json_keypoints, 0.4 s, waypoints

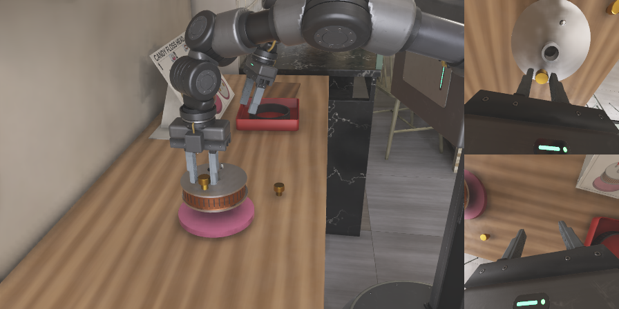R 527 -166 149, 34 7 -94, 20 -98 0, 66. L 653 169 125, 0 0 -100, -95 31 0, 33. Base. Camera 629 941 562, -4 -89 -45, -100 7 -5
{"right": {"points": [486.1, -174.1, 262.1, 517.9, -123.5, 149.5, 535.2, -207.9, 149.4]}, "left": {"points": [653.2, 169.4, 244.5, 628.2, 177.4, 124.5, 678.3, 161.4, 124.5]}, "base": [0.0, 0.0, 0.000]}

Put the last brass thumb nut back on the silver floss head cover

{"right": {"points": [485.4, -174.3, 262.1, 517.5, -123.4, 149.7, 534.9, -207.8, 149.5]}, "left": {"points": [653.4, 169.5, 244.2, 632.9, 153.0, 124.2, 673.8, 186.0, 124.2]}, "base": [0.2, 0.0, 0.000]}
